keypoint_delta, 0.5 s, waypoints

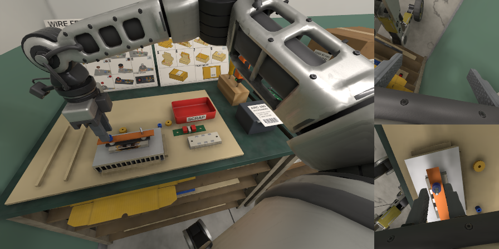R -225 287 259, 0 100 0, -23 0 97, 28. L -313 162 -289, 0 100 0, -86 0 -51, 110. Base. Head -30 45. Camera 408, 0 70 71, 100 0 0

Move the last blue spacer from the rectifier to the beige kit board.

R500516501500500499500500499 L500500500
